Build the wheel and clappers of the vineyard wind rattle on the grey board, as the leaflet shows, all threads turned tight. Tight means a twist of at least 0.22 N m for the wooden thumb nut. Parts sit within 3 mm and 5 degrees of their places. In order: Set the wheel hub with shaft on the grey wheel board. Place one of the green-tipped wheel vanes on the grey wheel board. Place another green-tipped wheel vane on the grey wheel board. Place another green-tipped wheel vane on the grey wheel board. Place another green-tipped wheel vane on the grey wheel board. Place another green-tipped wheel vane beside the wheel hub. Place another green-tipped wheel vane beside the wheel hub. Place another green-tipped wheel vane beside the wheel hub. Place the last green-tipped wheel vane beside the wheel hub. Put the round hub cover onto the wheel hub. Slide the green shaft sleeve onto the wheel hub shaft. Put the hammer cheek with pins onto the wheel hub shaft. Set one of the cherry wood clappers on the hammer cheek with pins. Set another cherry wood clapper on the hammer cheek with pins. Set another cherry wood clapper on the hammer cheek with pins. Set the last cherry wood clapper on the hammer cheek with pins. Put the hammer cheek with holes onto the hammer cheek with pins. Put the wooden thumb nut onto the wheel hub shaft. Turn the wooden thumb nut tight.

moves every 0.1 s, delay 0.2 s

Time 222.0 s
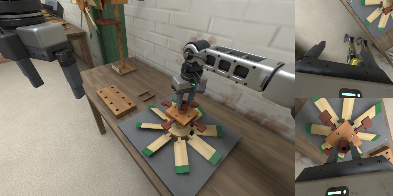C539 R536586353500600500404500473035e570529289 L450539314500600500594500466110e388490278

R500501500500518500500
R500501500500536500500
R500501500500548500500
R500501500500554500500
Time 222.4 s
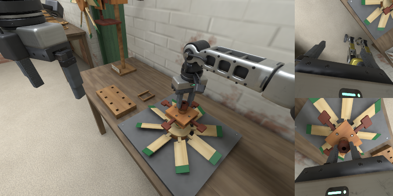C539 R536586353500600500401500483035e570529289 L450539314500600500594500466110e388490278

R500501500500557500500
R500501500500558500500
R500501500500558500500
R500501500500557500500
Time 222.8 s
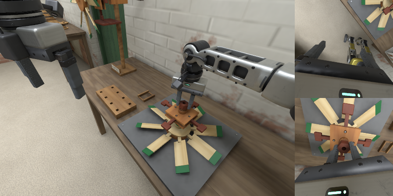C539 R536586353500600500412500548035e570529289 L450539314500600500594500466110e388490278

R500501500500557500500
R500501500500557500500
R500501500500557500500
R500501500500557500500
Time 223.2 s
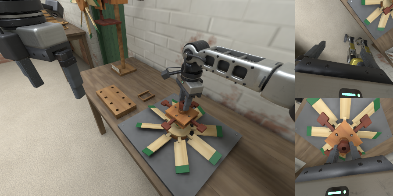C539 R535587353500600500492500600035e569529289 L450539314500600500594500466110e388490278

R500501500500557500500
R500501500500557500500
R500501500500557500500
R500501500500557500500
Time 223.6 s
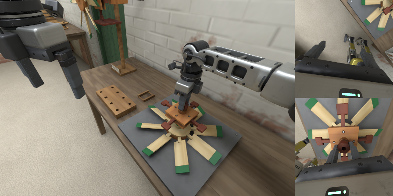C539 R535587353500600500571500570035e569529289 L450539314500600500594500466110e388490278

R500501500500557500500
R500501500500557500500
R500501500500557500500
R500501500500557500500
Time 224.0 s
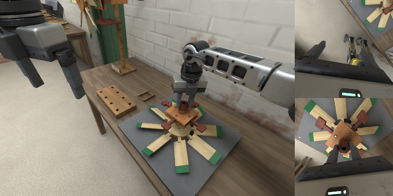C539 R536587353500600500600500491035e569529289 L450539314500600500594500466110e388490278

R500501500500558500500
R500501500500558500500
R500501500500557500500
R500501500500557500500
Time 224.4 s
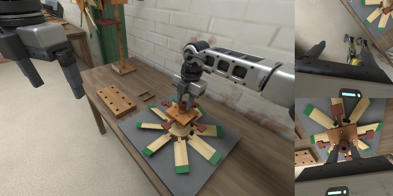C539 R536587353500600500566500425035e569529289 L450539314500600500594500466110e388490278

R500501500500557500500
R500501500500555500500
R500501500500543500500
R500501500500528500513
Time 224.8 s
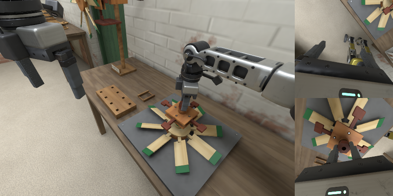C539 R536587353500600500474500404035e570529289 L450539314500600500594500466110e388490278

R500501500500514500500
hold
hold
R500500500500496500500
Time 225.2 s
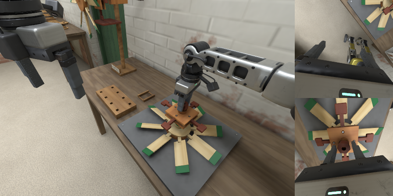C539 R536587353500600500434500425048e570529289 L450539314500600500594500466110e388490278

R500500500500475500500
R500499500500453500500
R500499500500445500500
R499499500500445500500
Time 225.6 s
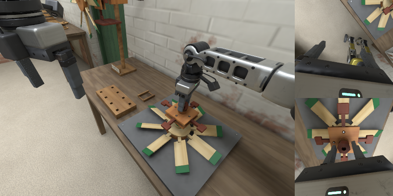C539 R536587353500600500446500416048e570529289 L450539314500600500594500466110e388490278

R499500500500445500500
R500500500500445500500
R500500500500445500500
R500500500501445500500
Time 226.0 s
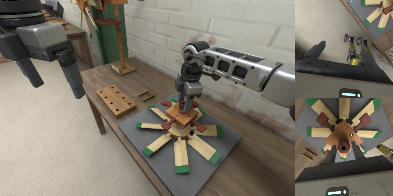C539 R535587353500600500526500404048e569529289 L450539314500600500594500466110e388490278

R500500500501445500500
R501500500500445500500
R500500500500445500500
R499500500500445500500
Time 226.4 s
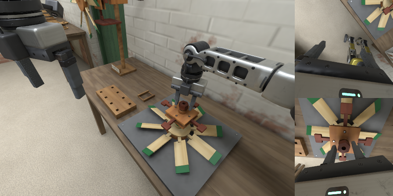C539 R536587353500600500590500455048e570529289 L450539314500600500594500466110e388490278

R500500500500445500500
R500500500500445500500
R500500501500445500500
R500500501500445500500
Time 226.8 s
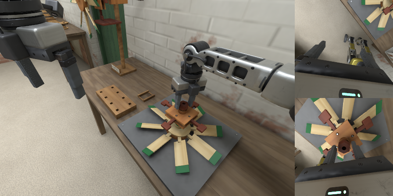C539 R535587353500600500593500537048e570529289 L450539314500600500594500466110e388490278

R500500500500445500500
R501500499500445500500
R501500500500445500500
R500500500500445500500
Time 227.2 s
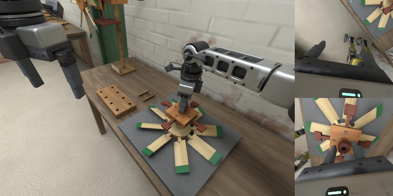C539 R535587353500600500534500594048e569529289 L450539314500600500594500466110e388490278

R499500500500445500500
R500500500500445500500
R500500500500445500500
R500500500500447500500
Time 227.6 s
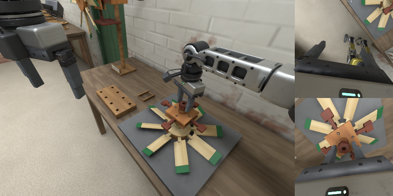C539 R535587353500600500452500588048e569529289 L450539314500600500594500466110e388490278

R501500500500457500500
R501500500500469500500
R500500500500483500500
hold
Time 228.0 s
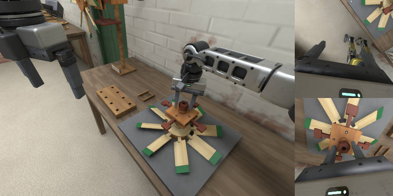C539 R535587353500600500407500537048e569529289 L450539314500600500594500466110e388490278

hold
hold
hold
R500500500500491500500
R500500501500483500481
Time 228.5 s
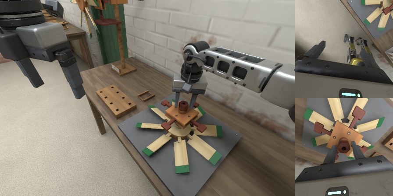C539 R536587353500600500401500516048e569529289 L450539314500600500594500466110e388490278

R500500501500488500500
R500501500500496500500
hold
R500501500500503500500
